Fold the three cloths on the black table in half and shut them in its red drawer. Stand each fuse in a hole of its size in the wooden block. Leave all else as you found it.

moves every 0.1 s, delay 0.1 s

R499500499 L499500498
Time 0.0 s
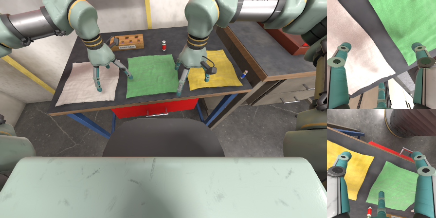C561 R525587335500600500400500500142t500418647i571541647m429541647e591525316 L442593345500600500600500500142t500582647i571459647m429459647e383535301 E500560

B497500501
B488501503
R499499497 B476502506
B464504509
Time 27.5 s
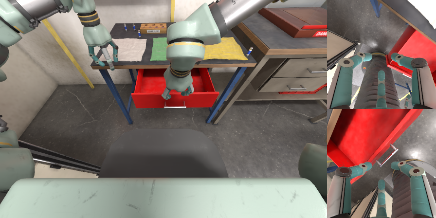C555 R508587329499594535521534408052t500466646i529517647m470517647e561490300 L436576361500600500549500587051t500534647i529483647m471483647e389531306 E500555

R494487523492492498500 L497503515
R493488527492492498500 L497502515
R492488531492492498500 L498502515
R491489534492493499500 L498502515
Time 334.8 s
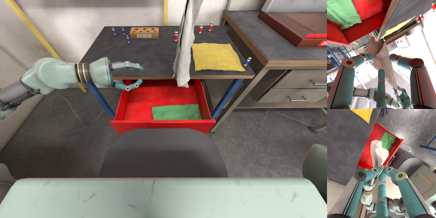C557 R520511337500600500501500400000t500491648i506505649m495505648e565483293 L477569335590526535464500593042t500529647i525485647m475485647e366568273 E500555

hold
hold
hold
hold
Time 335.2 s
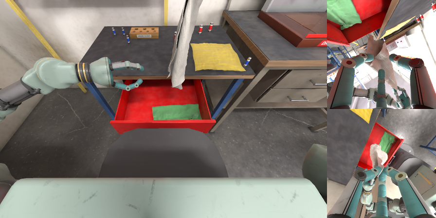C557 R520511337500600500501500400000t500491648i506505649m495505648e565483293 L477569335590526535464500593042t500529647i525485647m475485647e366569273 E500555

hold
hold
hold
hold
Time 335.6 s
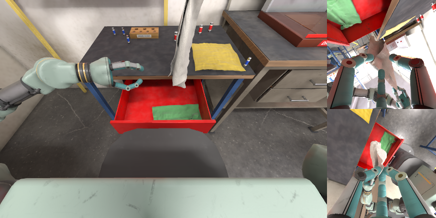C557 R520511337500600500501500400000t500491648i506505649m495505648e565483293 L477569335590526535464500593042t500529647i525485647m475485647e366569273 E500555

hold
hold
hold
hold
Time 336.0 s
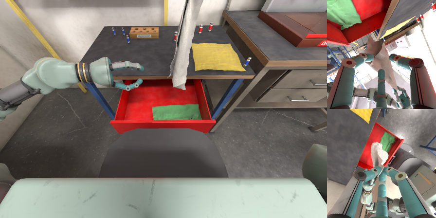C557 R520511337500600500501500400000t500491648i506505649m495505648e565483293 L477569335590526535464500593042t500529647i525485647m475485647e366569273 E500555

hold
hold
hold
hold
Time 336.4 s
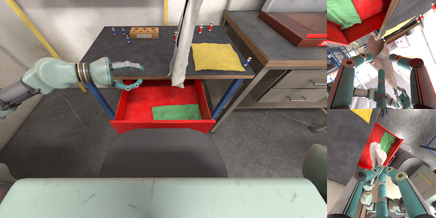C557 R520511337500600500501500400000t500491648i506505649m495505648e565483293 L477569335590526535464500593042t500529647i525485647m475485647e366569273 E500555

hold
hold
hold
hold
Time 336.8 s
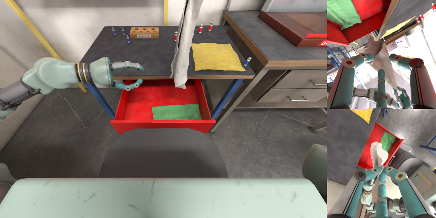C557 R520511337500600500501500400000t500491648i506505649m495505648e565483293 L477569335590526535464500593042t500529647i525485647m475485647e366569273 E500555

hold
hold
hold
hold
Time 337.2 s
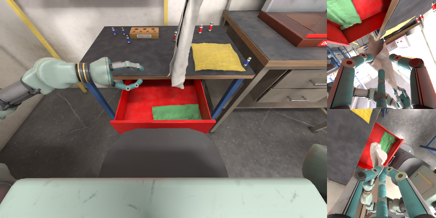C557 R520511337500600500501500400000t500491648i506505649m495505648e565483293 L477569335590526535464500593042t500529647i525485647m475485647e366569273 E500555

hold
hold
hold
hold
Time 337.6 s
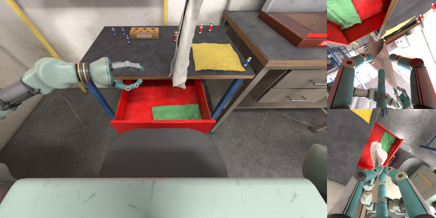C557 R520511337500600500501500400000t500491648i506505649m495505648e565483293 L477569335590526535464500593042t500529647i525485647m475485647e366569273 E500555

hold
hold
hold
hold
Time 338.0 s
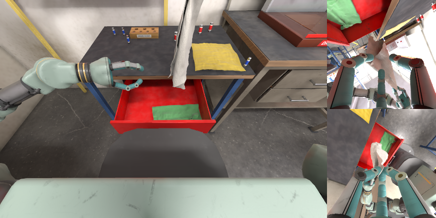C557 R520511337500600500501500400000t500491648i506505649m495505648e565483293 L477569335590526535464500593042t500529647i525485647m475485647e366569273 E500555

hold
hold
hold
hold
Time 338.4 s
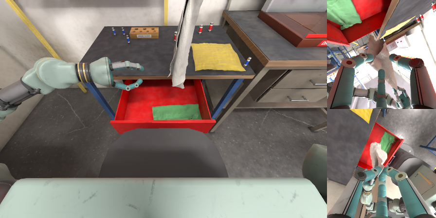C557 R520511337500600500501500400000t500491648i506505649m495505648e565483293 L477569335590526535464500593042t500529647i525485647m475485647e366569273 E500555

hold
hold
hold
hold
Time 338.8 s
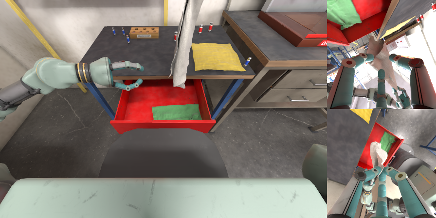C557 R520511337500600500501500400000t500491648i506505649m495505648e565483293 L477569335590526535464500593042t500529647i525485647m475485647e366569273 E500555

hold
hold
hold
hold
hold
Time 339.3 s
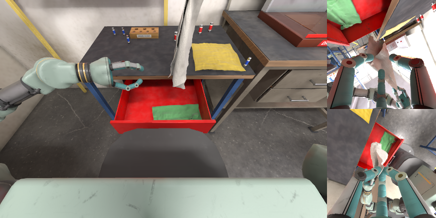C557 R520511337500600500501500400000t500491648i506505649m495505648e565483293 L477569335590526535464500593042t500529647i525485647m475485647e366569273 E500555

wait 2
R499500498500502500500 L501498499t500498500i497502500m502501500
R499500498500505500500 L503497498t500497499i496503498m504502498
R499500498500508500500e499501502 L507495497t500492498i489506496m510506496
R499500498500511500500 L510493495500501499500t500497500i496502499m504502499
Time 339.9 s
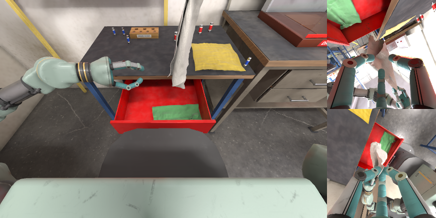C557 R520511337500600500499500400000t500491648i506505649m495505648e565483293 L477569335590526535464500593037t500527646i522487646m477487646e367568273 E500555

R498500498500514500500 L514492494t500494498i492504497m507504497
R498501498500516500500 L515491494501500498500t500503501i505497502m496498502
R498501498500517500500 L516491495501500498500
R499501498500517500500 L517490494501500498500i506497502
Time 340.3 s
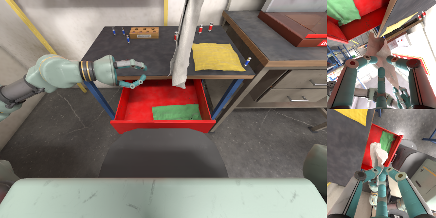C555 R519506341500600500483500402000t500491648i505505649m495505648e563477296 L481561338591525533466500594028t500523646i518489645m481489645e367563282 E500555

R499500498500517500500 L517489494501500498500
R499500498500517500500 L517490494
R499500498500517500500 L516490494500500498500
R499501499500515499500 L514491494500500498500
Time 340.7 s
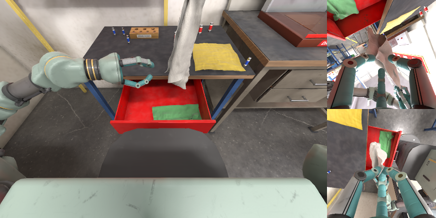C555 R519506341500600500464500407000t500491648i505505649m495505648e563477296 L487558337591523534466500594035t500526646i522487646m478487646e370563286 E500555

R499501499500513499500 L512492495
R498500498500510500500e499501502 L508494496
R498500498 L505496497
L502498498
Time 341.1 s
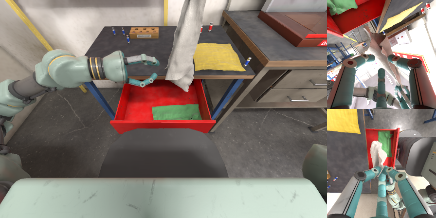C555 R519506341501600499452500413000t500491648i505505649m495505648e563477296 L491555336592522533466500594035t500526646i522487646m478487646e372563290 E500555

hold
hold
hold
hold
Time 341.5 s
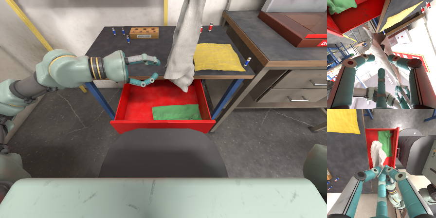C555 R519506341500600500450500413000t500491648i505505649m495505648e563477296 L491555336592521534466500594035t500526646i522487646m478487646e373564291 E500555

hold
R500501497
hold
hold
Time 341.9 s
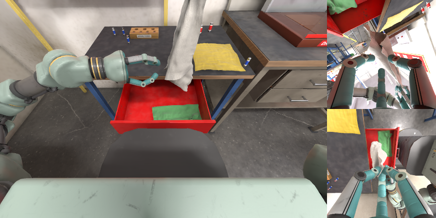C555 R519506341500600500450500413000t500491648i505505649m495505648e563477296 L491555336592521534466500594035t500526646i522487646m478487646e373564291 E500555

hold
hold
hold
hold
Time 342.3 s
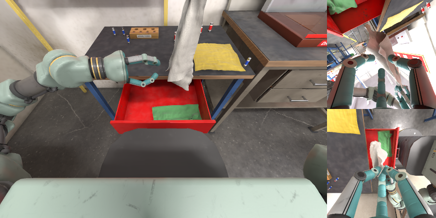C555 R519506341500600500450500413000t500491648i505505649m495505648e564477296 L491555336592521533466500594035t500526646i522487646m478487646e373564291 E500555

hold
hold
hold
hold
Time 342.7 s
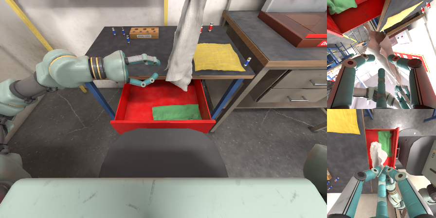C555 R519506341500600500450500413000t500491648i505505649m495505648e564477296 L491555336592521534466500594035t500526646i522487646m478487646e373564291 E500555

hold
hold
hold
hold
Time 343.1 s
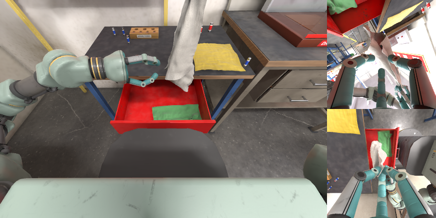C555 R519506341500600500450500413000t500491648i505505649m495505648e564477296 L491555336592521534466500594035t500526646i522487646m478487646e373564291 E500555

hold
hold
L502500499
L506501500501500499500
L511502501
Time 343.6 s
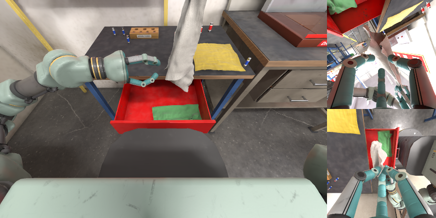C555 R519506341500600500450500413000t500491648i505505649m495505648e564477296 L491555336592521534466500594035t500526646i522487646m478487646e373564291 E500555

L515503503
L517504505
L519505507
L519505508
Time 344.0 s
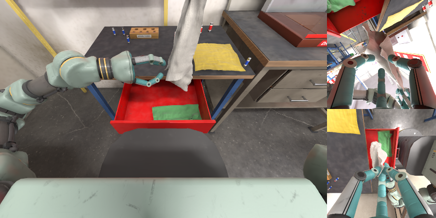C555 R519506341500600500450500413000t500491648i505505649m495505648e564477296 L496556337592521534466500594035t500526646i522487646m478487646e377566295 E500555

L517504508e523506521
L514503506e518504517
L510502505e516502514
R498500498 L506501503e513501511
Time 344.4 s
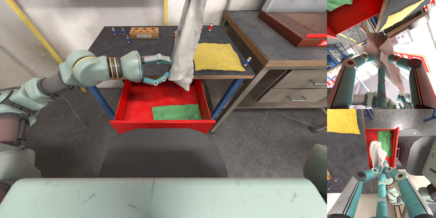C557 R520512337500600500451500413000t500491648i505505649m495505648e565482292 L503563336592521534465500594035t500526646i522487646m478487646e383574294 E500555

hold
hold
hold
hold
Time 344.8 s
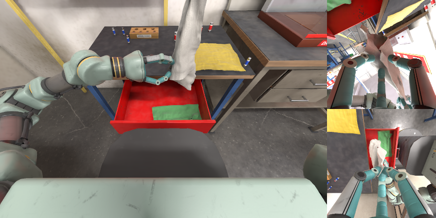C555 R519506341500600500450500413000t500491648i505505649m495505648e563477296 L503558341592521534466500594035t500526646i522487646m478487646e384568301 E500555

hold
hold
hold
hold
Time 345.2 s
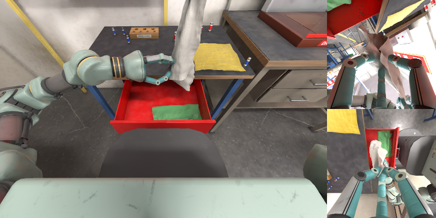C555 R519506341500600500450500413000t500491648i505505649m495505648e563477296 L503558341592521534466500594035t500526646i522487646m478487646e384568301 E500555

hold
hold
L501499499t500495500i496502500m504502500
L503499501
L505500502i496502500m504502500
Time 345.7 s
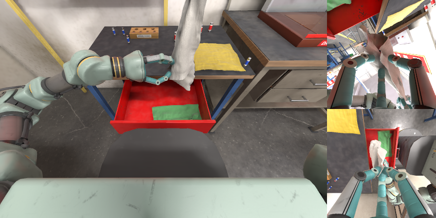C555 R519506341500600500450500413000t500491648i505505649m495505648e563477296 L503558341592521534466500594034t500525646i522487646m478487646e384568301 E500555

L506500503i498501499m502501499
L506501502t500494497i492505496m508505496
L506501502t500498499i497502499m503502499
L506501501t500493498i492505497m508505497
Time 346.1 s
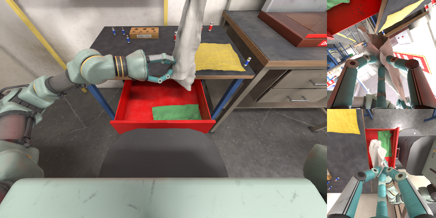C555 R519506341500600500450500413000t500491648i505505649m495505648e563477296 L505558342592521534466500594023t500520646i517490645m483490645e386569303 E500555

L506501501t500490496i488507494m512507494
Lt500503502i504498502m496498502
Li507496504
hold
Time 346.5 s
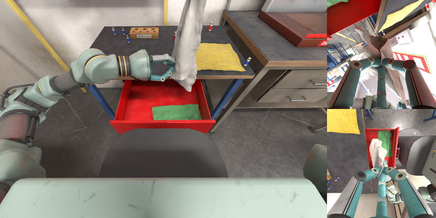C555 R519506341500600500450500413000t500491648i505505649m495505648e563477296 L507558343592521534466500594004t500512643i508496642m492496642e388569304 E500555

Lt500503501
hold
hold
hold
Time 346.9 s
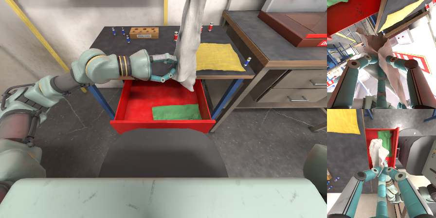C555 R519506341500600500450500413000t500491648i505505649m495505648e563477296 L507558343592521534466500594023t500520647i517490646m483490646e388570304 E500555

hold
hold
L500499498
hold
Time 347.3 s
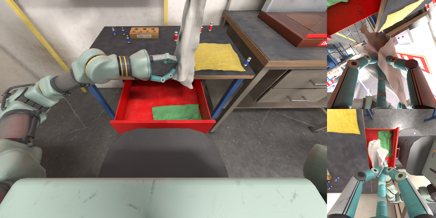C555 R519506341500600500450500413000t500491648i505505649m495505648e563477295 L507558343592521534466500594023t500520647i517490647m483490646e388570304 E500555

hold
hold
L499500498
hold
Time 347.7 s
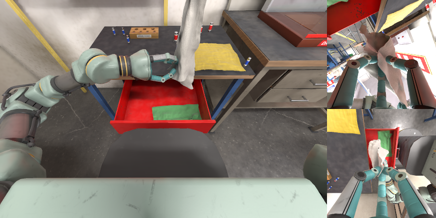C555 R519506341500600500450500413000t500491648i505505649m495505648e563477295 L507558343592521534466500594023t500520647i517490647m483490646e388570304 E500555

hold
hold
hold
hold
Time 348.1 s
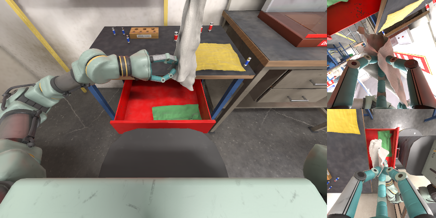C555 R519506341500600500450500413000t500491648i505505649m495505648e563477296 L507558343592521534466500594023t500520647i517490647m483490646e388570304 E500555

Lt500498500i498501500m501501500
Lt500495500i496502500m503502500
hold
Lt500495500i496502500m504502500
Lt500495500i496503500m504502500
Lt500495500i496503500m504502500
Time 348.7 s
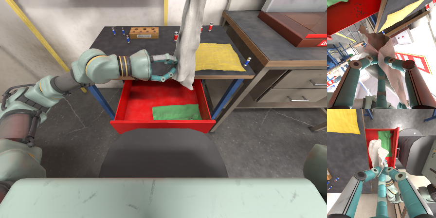C555 R519506341500600500450500413000t500491648i505505649m495505648e563477295 L507558343592521534466500594015t500515647i513492647m485492646e388570304 E500555

Lt500495500i495503500m504502500
Lt500495500i495502500m504502500
Lt500495500i495502500m504502500
Lt500495499i495503499m504502500
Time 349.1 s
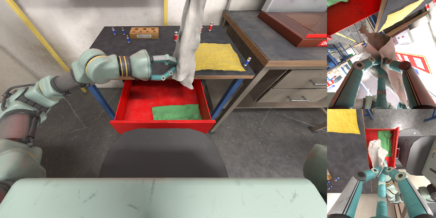C555 R519506341500600500450500413000t500491648i505505649m495505648e563477295 L507558343592521534466500594005t500509647i509495647m490494646e388570304 E500555

Lt500494499i494504499m504502500
Lt500493499i493505499m505503500
Lt500498499i497502498m506504499
Lm507504498
